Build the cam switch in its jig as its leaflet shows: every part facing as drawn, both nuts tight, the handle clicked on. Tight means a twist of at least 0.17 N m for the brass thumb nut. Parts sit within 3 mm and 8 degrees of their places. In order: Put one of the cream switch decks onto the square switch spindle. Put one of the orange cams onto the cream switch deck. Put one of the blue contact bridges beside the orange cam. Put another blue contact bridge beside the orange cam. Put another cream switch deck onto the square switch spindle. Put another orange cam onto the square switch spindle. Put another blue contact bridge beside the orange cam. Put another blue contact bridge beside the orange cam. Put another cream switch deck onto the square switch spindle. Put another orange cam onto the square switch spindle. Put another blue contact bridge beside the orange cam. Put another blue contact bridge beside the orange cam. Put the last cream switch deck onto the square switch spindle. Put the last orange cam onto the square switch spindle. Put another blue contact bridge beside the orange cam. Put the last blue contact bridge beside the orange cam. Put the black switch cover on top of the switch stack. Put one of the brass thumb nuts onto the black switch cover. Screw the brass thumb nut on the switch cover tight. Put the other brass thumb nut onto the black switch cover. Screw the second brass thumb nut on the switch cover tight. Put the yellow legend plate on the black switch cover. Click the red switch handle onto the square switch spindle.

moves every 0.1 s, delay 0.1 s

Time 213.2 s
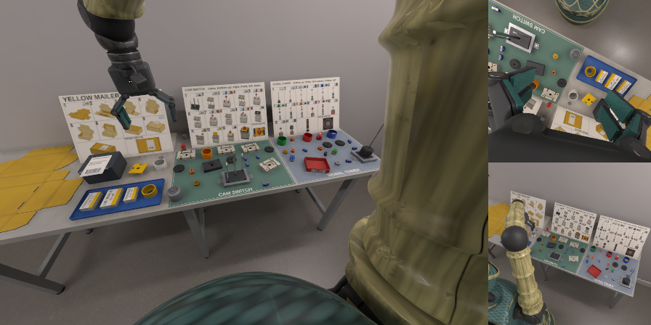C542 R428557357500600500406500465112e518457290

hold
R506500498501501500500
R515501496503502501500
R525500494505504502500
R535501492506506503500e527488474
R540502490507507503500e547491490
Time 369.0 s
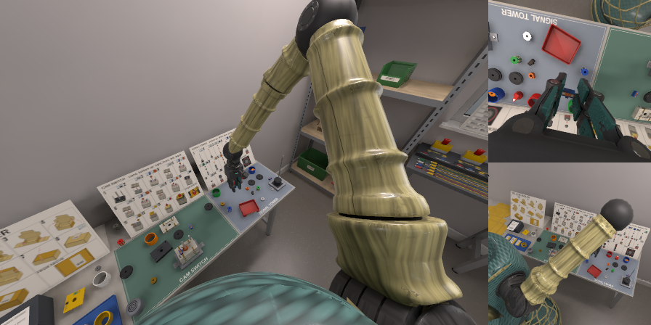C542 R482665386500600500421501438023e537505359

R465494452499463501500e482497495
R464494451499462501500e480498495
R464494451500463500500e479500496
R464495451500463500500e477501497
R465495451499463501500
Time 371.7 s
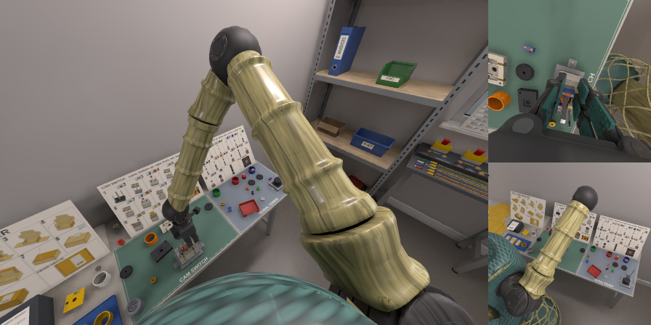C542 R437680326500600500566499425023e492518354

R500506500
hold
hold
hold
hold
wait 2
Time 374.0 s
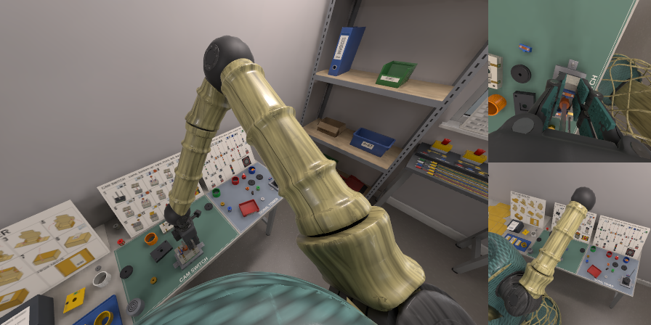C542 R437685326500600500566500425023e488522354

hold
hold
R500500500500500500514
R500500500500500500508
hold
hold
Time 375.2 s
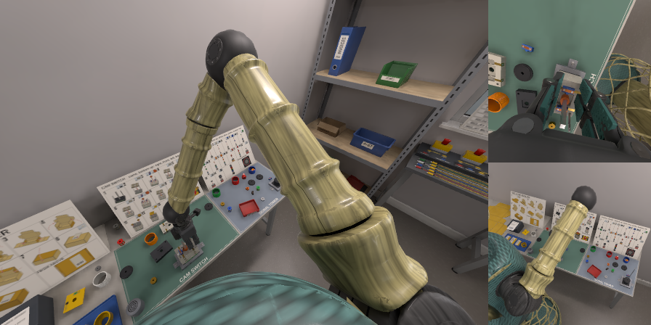C542 R437680326500600500566500425031e491518353

R495461504e528479500
R490472507500500500540e520490503
R479490515500500500540
R468505523500500500540
R459515529500500500522
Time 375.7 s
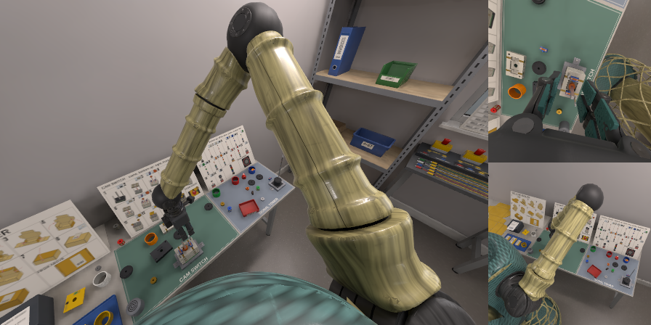C542 R432664330500600500566500425052e501511354

R455519532e483537514
R454520533
R454521534
R456526531
R462532527e478544505
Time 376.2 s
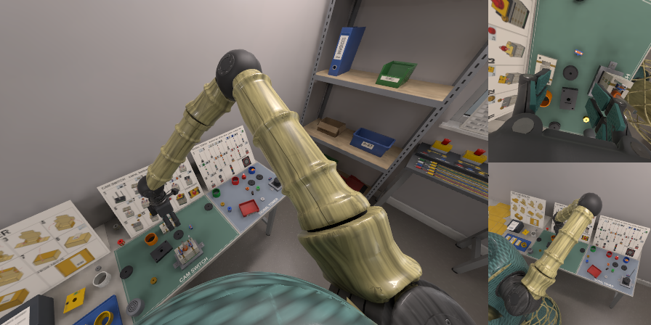C542 R409673347500600499566499425074e492531361

R474536519
R486535511
R493527505
R497519501
R500510500
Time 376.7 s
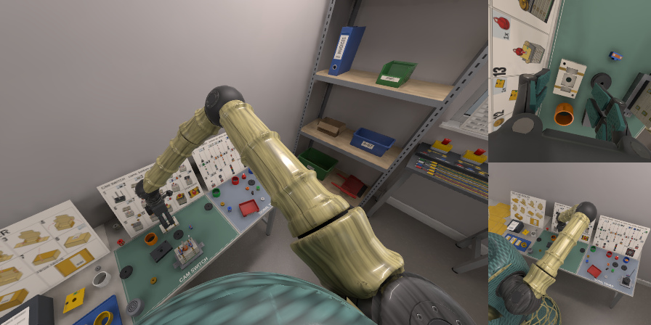C542 R396690356500600499566499425074e483550362

hold
hold
hold
hold
hold
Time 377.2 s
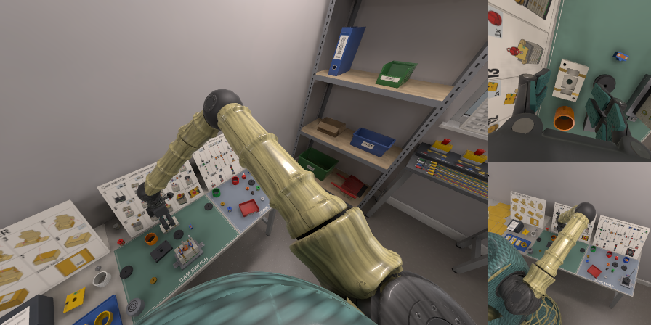C542 R396693357500600500566500425074e482551362

R500500500
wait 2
R500507500500500500492
R500514500e498513502
R499518499
R500518499
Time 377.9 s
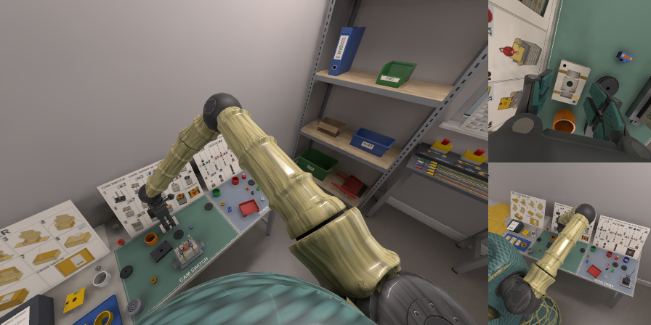C542 R396697357500600500566500425066e481554362

R500515500500500500500
R500511500
R500506500
hold
hold
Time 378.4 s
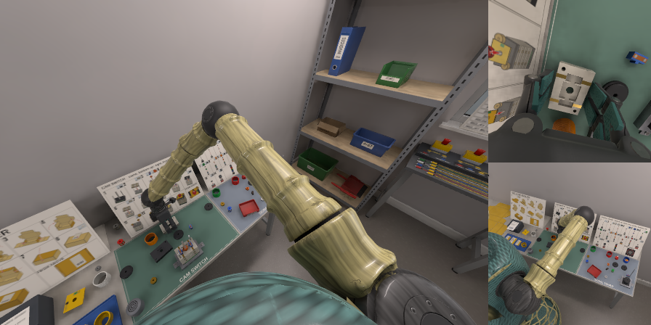C542 R396703357500600500566500425066e479559362

R500500499500500500478
hold
R500500500
hold
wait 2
R500490500
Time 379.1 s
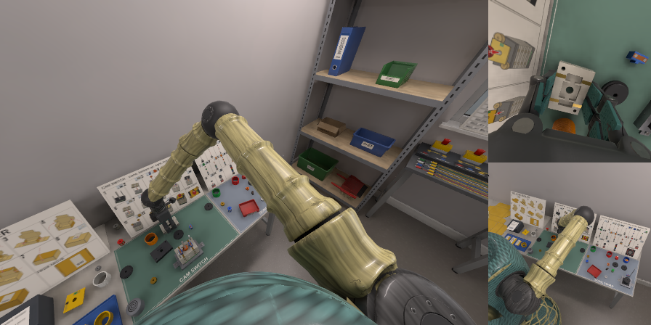C542 R396703357500600500566500425056e479559362

R500478500
R501464499e511474501
R505455495e515468501
R513452487e517459498
R523457477e518456496
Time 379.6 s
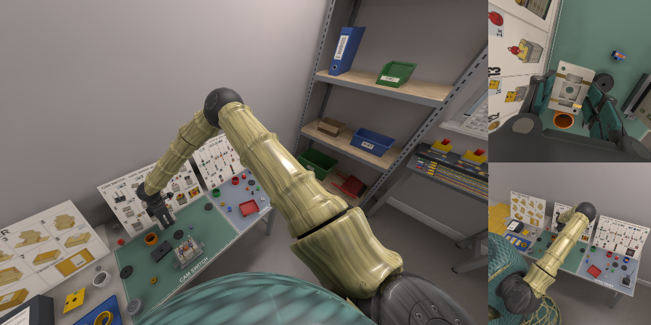C542 R397689356499600500566501425056e483548362

R530466468e517458494
R536473464e516461492
R538478462e515463490
R538479462e513464488
R536481464e511468488
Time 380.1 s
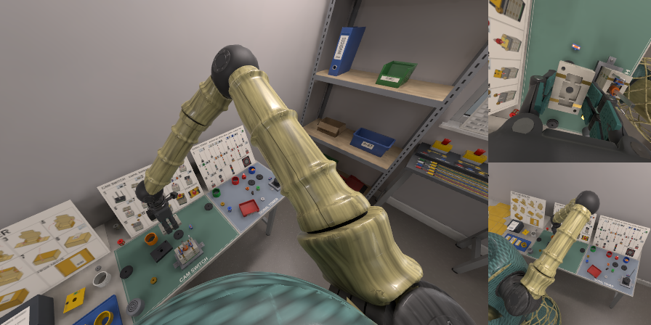C542 R414671339499600501566501425056e492524357

R532483467e510472488
R526487473
R521493480
R513502487
R506508493
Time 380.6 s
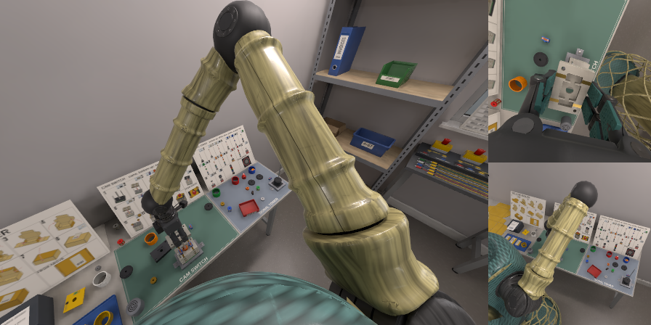C542 R429663323500600501566501425056e495509350

R502507498
hold
hold
hold
R500507499
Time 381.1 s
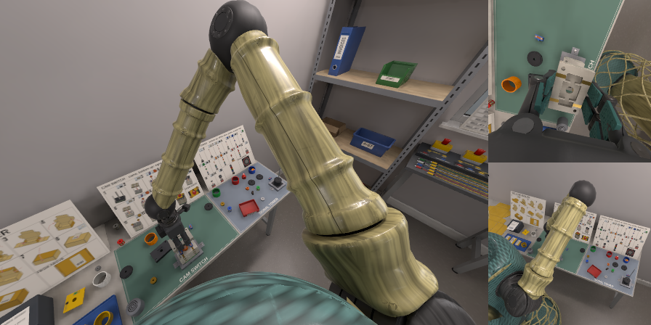C542 R431666321500600500566500425056e494509349

R500514499
R500517500e490512503
R500517500
R500518500
R500520500
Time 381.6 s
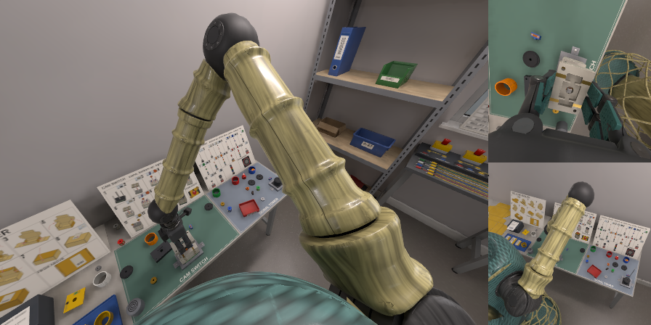C542 R431673321500600500566500425056e489514350

R500520499
R500518500
R500514500
R500510500
R500505500
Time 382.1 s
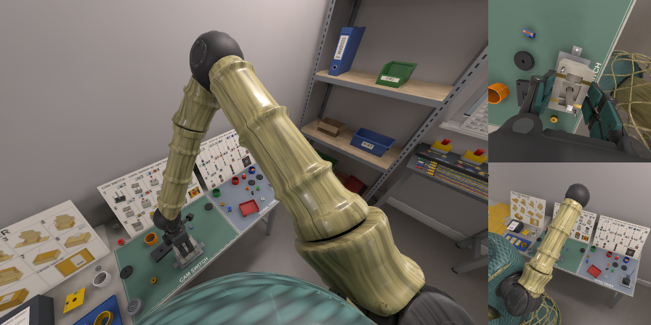C542 R431683321500600500566500425056e482520349

hold
R500500499
Re503503503
R500500500
hold
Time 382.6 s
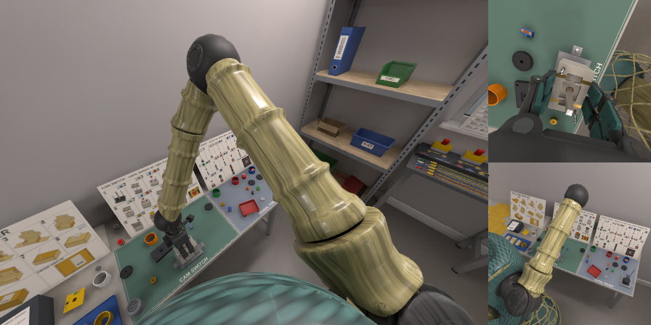C542 R431684321500600500566500425056e481521349

hold
hold
R500500500500500500515
R500500500500500500510
hold
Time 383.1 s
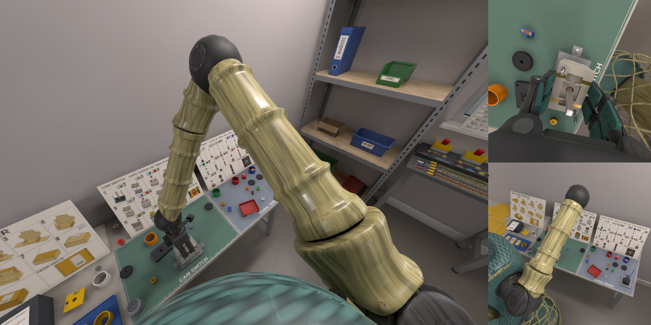C542 R431684321500600500566500425059e481521350

hold
hold
hold
R500490500
R500478500
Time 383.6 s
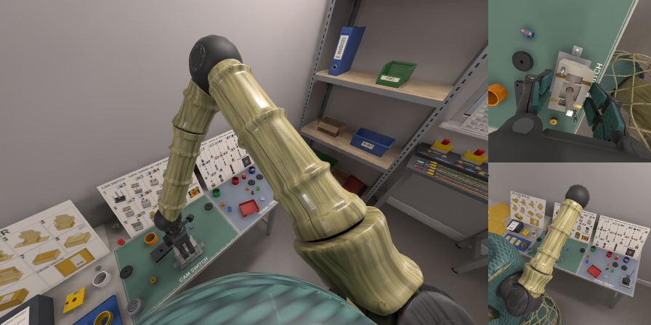C542 R431684321500600500566500425066e481521350

R500464500
R501457500e531474502
R503459504499501500500
R506468511499503500467
R514483523500505499500
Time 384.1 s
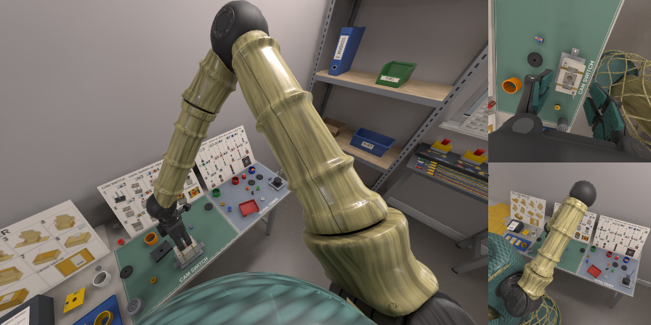C542 R432664322500600500565500424066e494509350

R522496535500508499500e533499514
R527504544499510500500e538505519
R531507549500511500500e539507519
R532507551500511500500
R531506550500512500500
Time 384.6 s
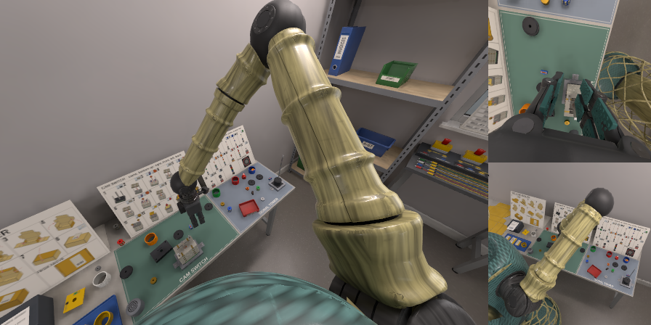C542 R446663344500600499551500414033e514509357

R531506550501512499500
R531507550501511499500e535509511
R531507550501511500500e537512512
R532507550501512500500e535512510
R532506550501511499500e532512509
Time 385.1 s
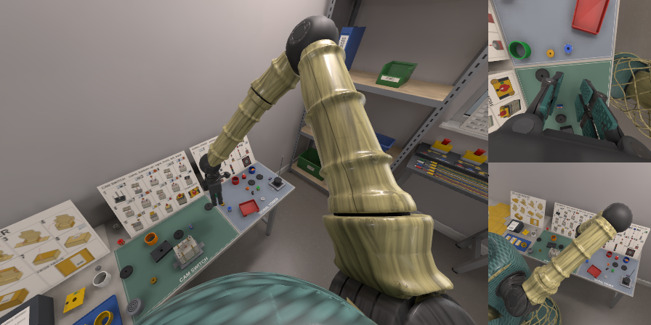C542 R463667372499600499531500405033e536514364

R531506550500511499500
R530507550500512500500
R531508549501512500500
R530506548501511500500e525515505
R528505546501510499500e524517505
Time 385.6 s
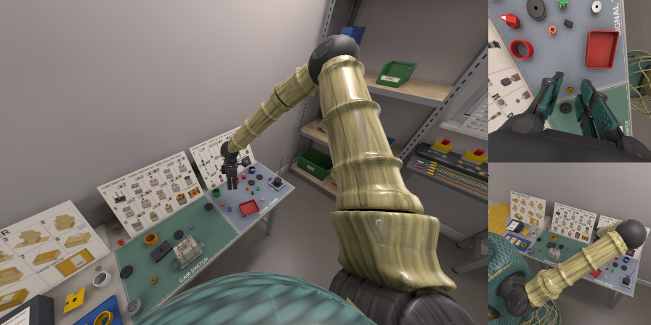C542 R481671399500600499509499400033e553522369

R525505541501509499500
R520504533501508500500
R514503524501505500500
R509502515501503500500
R504500507501502500500
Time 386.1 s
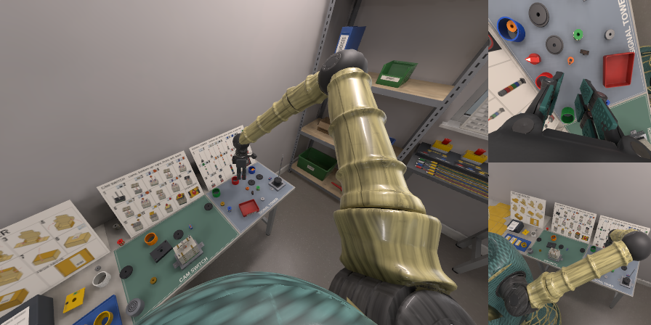C542 R493673418500600499495499400033e563530371

hold
hold
hold
hold
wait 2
R503507500
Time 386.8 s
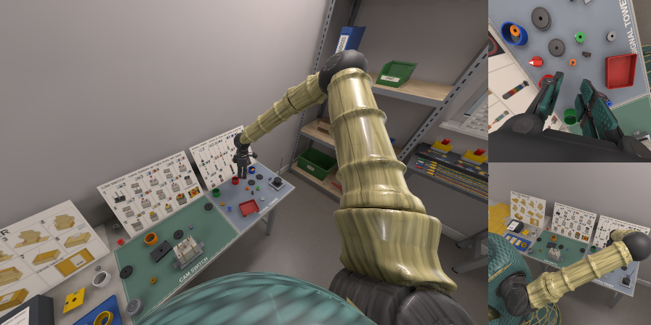C542 R493673419500600500494500400033e563530371

R506515499
R509524499
R511529500500499500500e500519507
R508530499e499519507
R505526499e496516506
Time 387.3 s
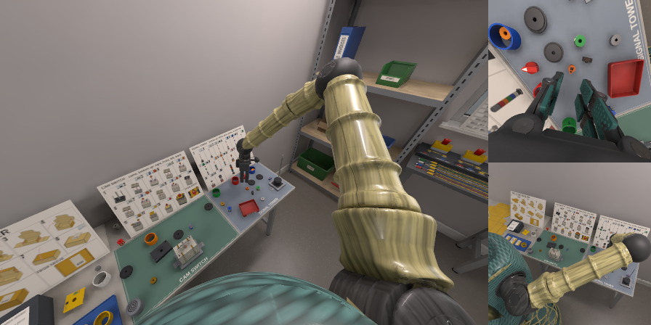C542 R497683419500600500494500400033e563536373

R503519499e496514505
R501513499e497509503
R500506500e497505502
Re498502501
hold
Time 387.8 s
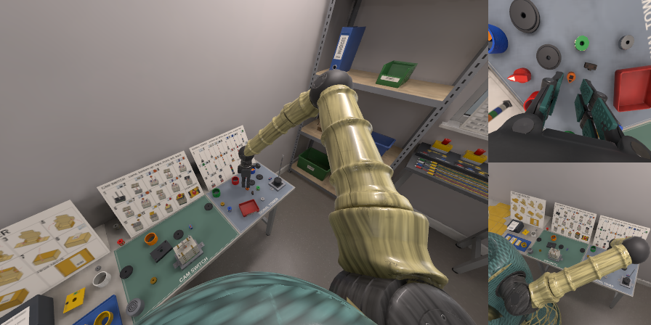C542 R499693419500600500495500400033e562542376

hold
hold
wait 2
R500506499500500499494
R499513499
R499517499500501500500
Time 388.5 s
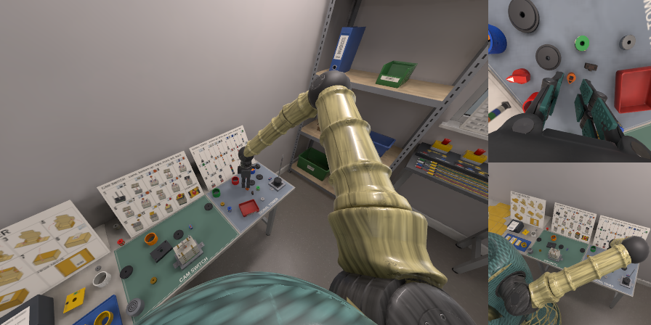C542 R499695419500600500495500400027e561543376

R500517500
R501515499
R500511499e500509502
R499505500
hold
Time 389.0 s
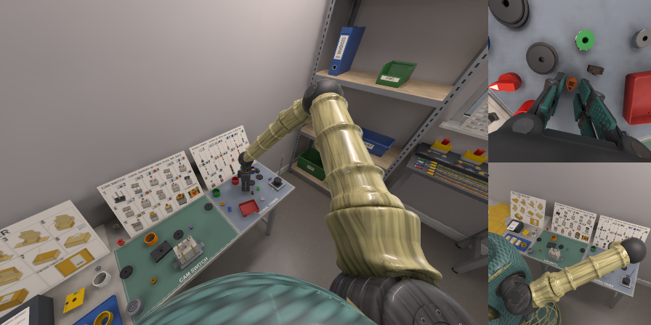C542 R499702419500600500494500400027e558549378

hold
R500500499500500500482
R500500500
hold
hold
hold
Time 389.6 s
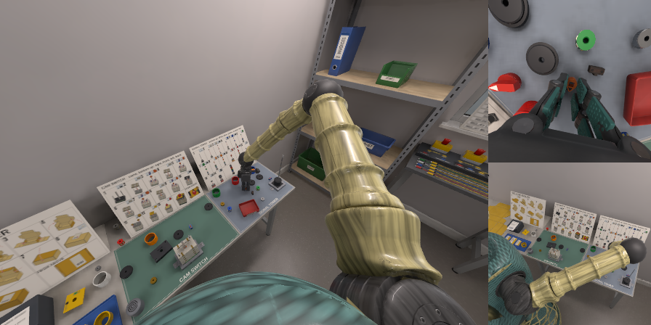C542 R499703419500600500494500400017e558549378

hold
R500489499
R499477499
R499462500
R498452497e514469489
R491448490500502500500e510464487
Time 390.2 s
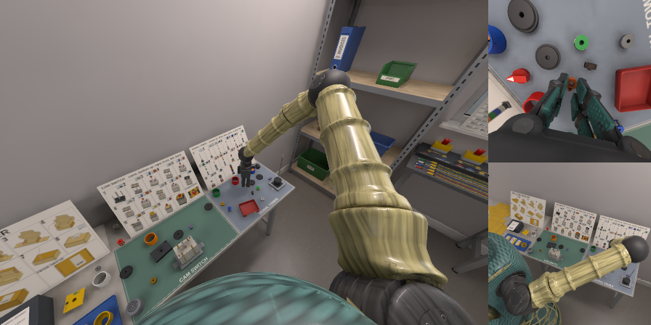C542 R499690419500600500494500400017e561542376

R484452480499505500500e500464487
R474464469499508499500e485465488
R467477459499510499500e472469489
R464487454499511500500e463473490
R463491452500511500500e459476490
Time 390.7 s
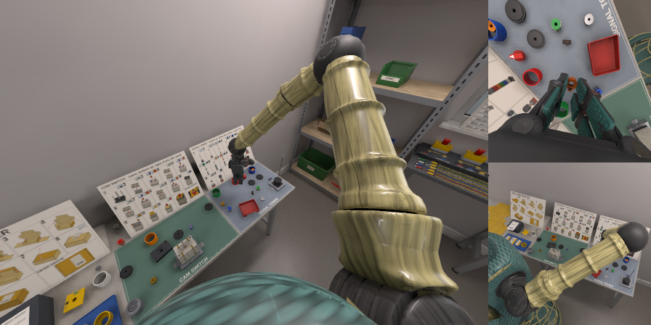C542 R486671403500600500480500402017e557522369

R464494452500511500500e455478489
R464494453499512500500e453479486
R463494453499512500500e453481484
R463493453499511500500
R463493453499511500500
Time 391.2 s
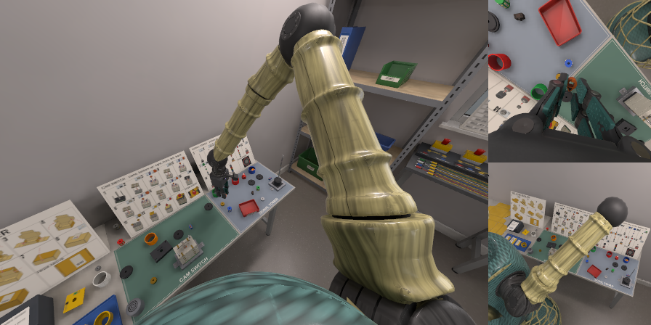C542 R466667377500600500459500409017e531510361

R463494453500511500500
R463494452500511500500e451485473
R464493453500511500500
R464493454499511501500
R464494454499511501500
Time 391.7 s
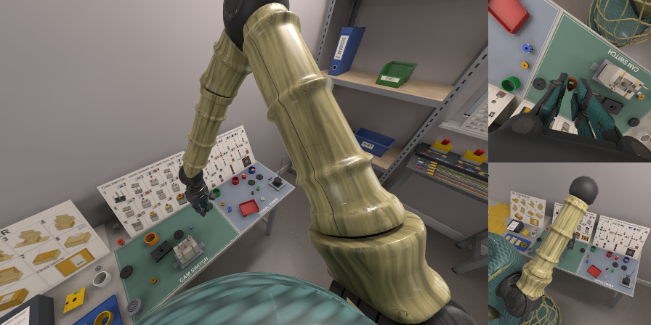C542 R446664351501600501441501420017e501500346

R465494455499511500500
R469495459500510500500e467494471
R474498466500508500500e474497477
R480502475499506501500e479501483
R488507486499504501500e484505490
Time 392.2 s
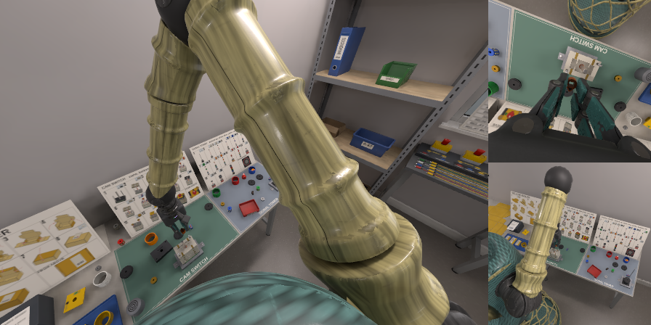C542 R429662329501600500427501432017e480496329

R495511494e488507497
R499508498
hold
hold
hold
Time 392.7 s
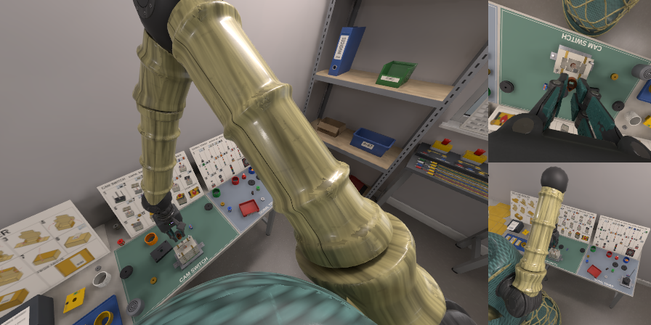C542 R426666326500600500425500434017e475498326

hold
hold
R504501495
R508501491
R508500491e498496494
R505500494e501499499
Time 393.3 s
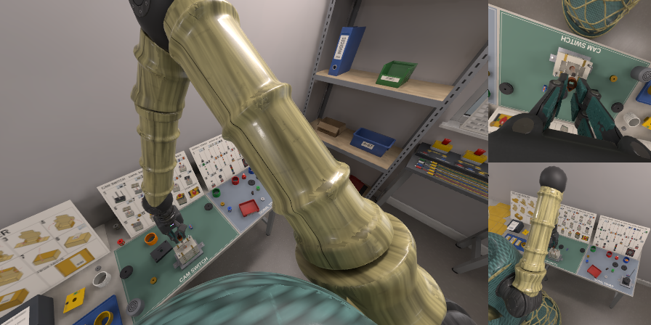C542 R428666324500600500425500434017e474497324

R502501497e502501503
R501503499e502503505
R500505500e499504504
R500506500e496505501
R500504499e496502500
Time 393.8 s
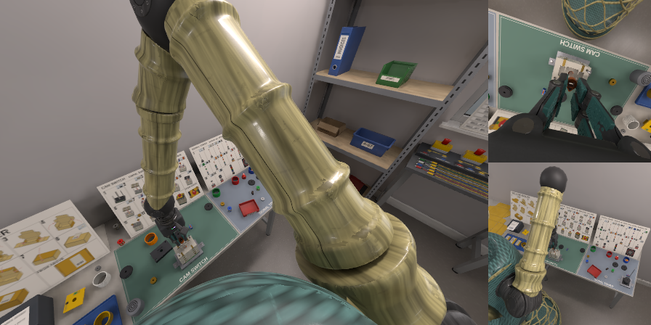C542 R429667323500600500425500434017e474498325

Re498501499
R500501500
hold
R500501500
R500510500e495508504
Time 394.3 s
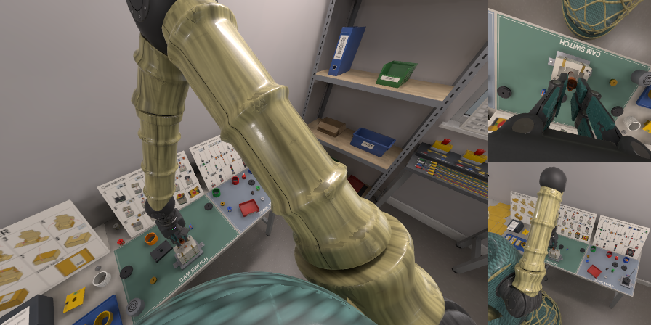C542 R429668323500600500425500434017e473499325

R500519500e491516508
R500522500e489519508
R500521500e490518507
R500517500e492514505
R501512499e493510503
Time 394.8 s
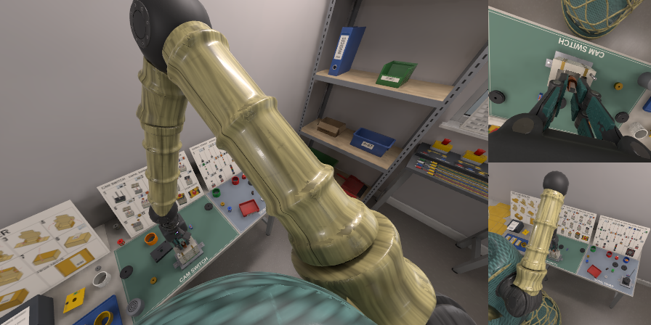C542 R429678323500600499425500434017e469507329

R500506499e496505501
R500502500
hold
hold
R500501500500501500515
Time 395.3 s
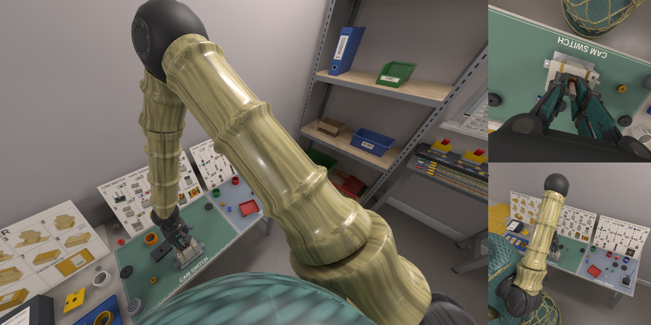C542 R429681323500600500425500434017e467510331

R500501500500501500509
hold
hold
hold
hold
hold
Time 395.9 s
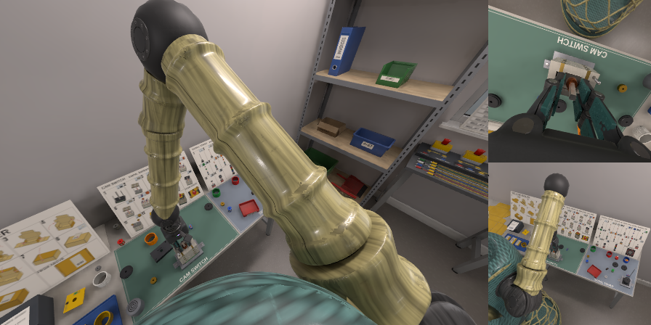C542 R429681323500600500425500434027e467510330

hold
R500489499e513494508
R500477499e527489515
R501466501e535481514
R502461502e537477510
R506465507500505500500e534479508
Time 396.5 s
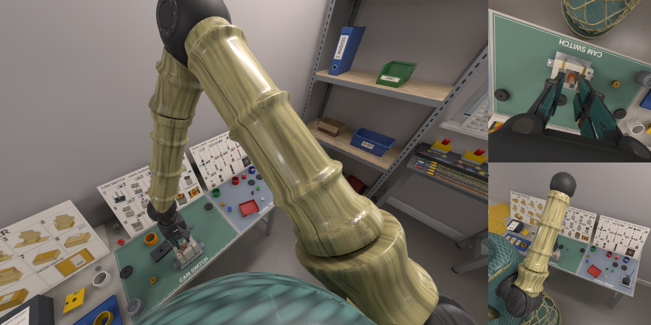C542 R430670323500600500425500434027e477505334

R513476515500512499511e530484507
R522490527499520500500
R531502537499526500500
R537506543500530500500
R538506543500532499500e520498510
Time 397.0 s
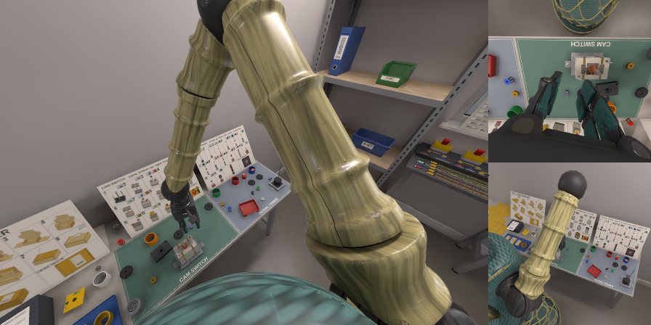C542 R441662336500600499407500464038e492496338

R539506544500533499500e522500513
R539506545501533499500e521501513
R539506545501533499500
R539506544501532500500
R539506544501532500500
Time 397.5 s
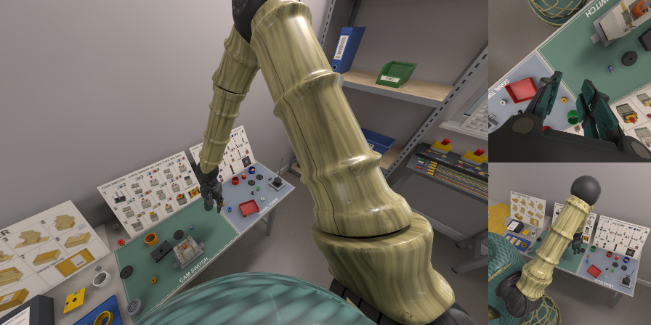C542 R463666361500600499403500526038e505497346

R538506545500532499500e524507514
R539507545500533499500e525509515
R539507545501533499500e524509513
R539506544501532499500
R539506544501532499500
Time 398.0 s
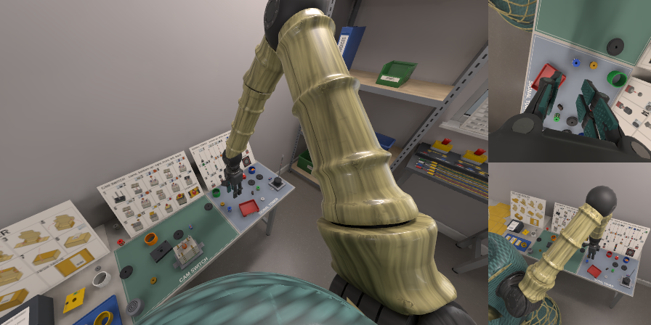C542 R485669386500600499437501578038e520501354

R538506544501533499500
R538506544501532500500e520513513
R538506544501532500500e522514513
R539507544501532499500e518516512
R539507544501532499500e514517511
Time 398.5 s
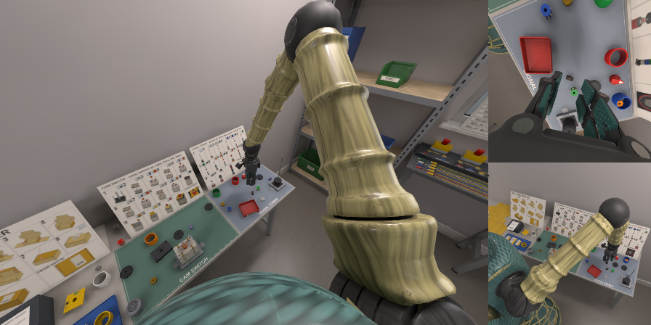C542 R507673410500600499496501600038e533508361

R538506544501532500500
R538506544501533500500
R538507544500532499500
R536514541500530499500e507527514
R531521536501526499500e507531515
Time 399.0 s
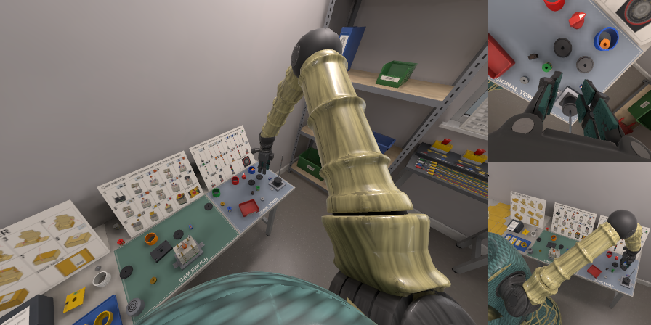C542 R528677435500600499555501584038e541519368

R522528525502518499500
R513531514501510500500
R505526506501505500500
R500517501
R499508499
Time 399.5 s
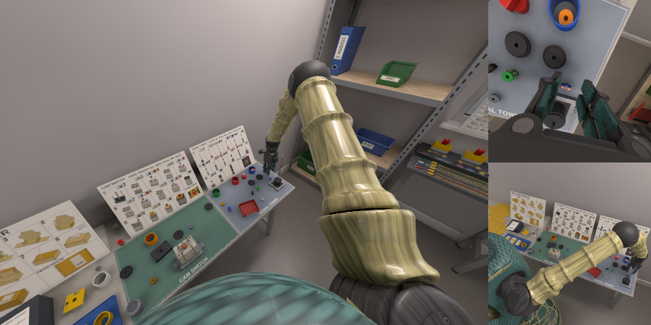C542 R537692445500600499574501567038e543536374

hold
hold
hold
R499500499
hold
hold
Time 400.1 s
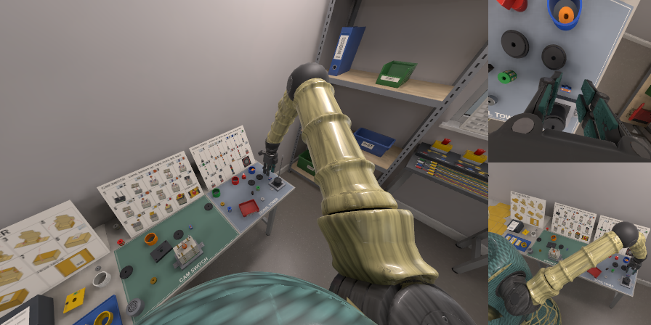C542 R537693445500600500574500567038e543538375

hold
R500506500500501500493
R499513499
R499517499
R500517500
R500514499
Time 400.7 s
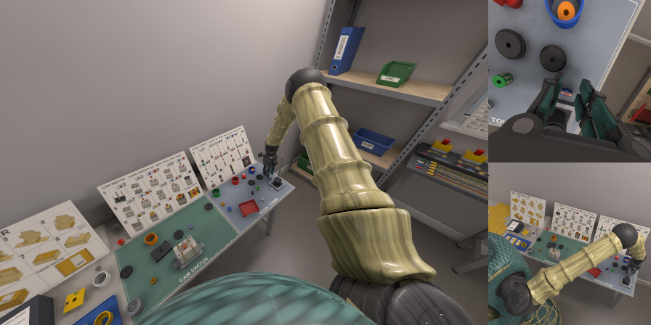C542 R537698444500600500574500567031e542542376

R500510499
hold
R499501500
hold
R499500500500500500483
